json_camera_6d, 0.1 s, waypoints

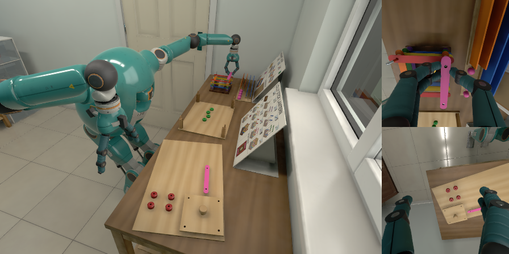R -214 73 613, -3 82 57, 38 -52 77, 126, tips 0 -75 146, 12 74 147, -12 74 147. L 302 -410 1555, -2 82 57, 94 20 -26, 14, tips 0 16 146, 12 -15 146, -12 -15 147. Base. Camera 666, 3 -82 -57
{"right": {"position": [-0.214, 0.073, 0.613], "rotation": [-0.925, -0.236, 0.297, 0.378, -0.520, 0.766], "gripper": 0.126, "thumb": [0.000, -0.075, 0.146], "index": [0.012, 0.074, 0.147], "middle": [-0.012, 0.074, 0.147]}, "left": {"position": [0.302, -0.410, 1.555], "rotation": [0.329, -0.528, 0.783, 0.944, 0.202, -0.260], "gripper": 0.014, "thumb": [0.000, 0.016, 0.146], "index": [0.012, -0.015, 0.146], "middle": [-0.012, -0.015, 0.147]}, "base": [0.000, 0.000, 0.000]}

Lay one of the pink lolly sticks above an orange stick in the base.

{"right": {"position": [-0.214, 0.073, 0.614], "rotation": [-0.925, -0.236, 0.297, 0.378, -0.520, 0.766], "gripper": 0.126, "thumb": [0.000, -0.075, 0.146], "index": [0.012, 0.074, 0.147], "middle": [-0.012, 0.074, 0.147]}, "left": {"position": [0.302, -0.407, 1.557], "rotation": [0.315, -0.532, 0.786, 0.949, 0.194, -0.249], "gripper": 0.000, "thumb": [0.000, 0.007, 0.143], "index": [0.012, -0.008, 0.144], "middle": [-0.012, -0.008, 0.145]}, "base": [0.000, 0.000, 0.000]}
